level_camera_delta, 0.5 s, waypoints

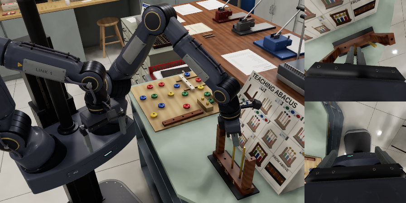R -191 573 643, 0 100 0, -77 0 -63, 110. L 239 703 731, 21 98 -3, -14 0 -99, 7. Base. Camera 1613, -5 57 82, 100 9 0

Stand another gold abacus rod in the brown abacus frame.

R500500500500500500500 L500500500500500500519 B500500499
